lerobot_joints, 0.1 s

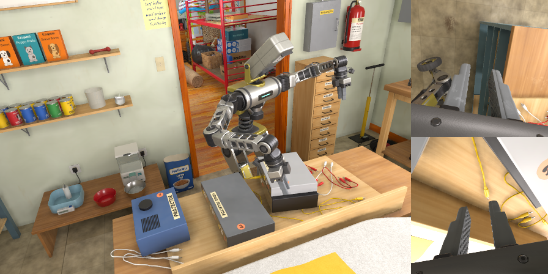R joints 77 59 -66 72 -94 81 162, 562 -401 175, 30 17 -94, -48 88 0, 25. L joints 95 88 -70 118 -85 106 -87, 343 403 270, 16 5 -99, 88 -46 12, 24. Torso joints 399. Base. Camera 1090 -1134 897, -72 51 -47, 62 78 -10
{"right_j1.pos": 77.1, "right_j2.pos": 58.9, "right_j3.pos": -65.7, "right_j4.pos": 71.8, "right_j5.pos": -94.1, "right_j6.pos": 81.1, "right_j7.pos": 161.8, "right_grip.pos": 22, "left_j1.pos": 95.3, "left_j2.pos": 88.3, "left_j3.pos": -69.6, "left_j4.pos": 118.3, "left_j5.pos": -84.7, "left_j6.pos": 106.0, "left_j7.pos": -86.8, "left_grip.pos": 22, "t1.pos": 399.0, "forward.pos": 0.0, "left.pos": 0.0, "turn_left.pos": 0.0}

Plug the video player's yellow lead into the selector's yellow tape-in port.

{"right_j1.pos": 75.0, "right_j2.pos": 51.9, "right_j3.pos": -66.6, "right_j4.pos": 62.9, "right_j5.pos": -94.8, "right_j6.pos": 77.3, "right_j7.pos": 159.4, "right_grip.pos": 22, "left_j1.pos": 95.3, "left_j2.pos": 88.3, "left_j3.pos": -69.6, "left_j4.pos": 118.2, "left_j5.pos": -84.7, "left_j6.pos": 106.0, "left_j7.pos": -86.9, "left_grip.pos": 22, "t1.pos": 398.9, "forward.pos": -0.1, "left.pos": 0.0, "turn_left.pos": 0.0}
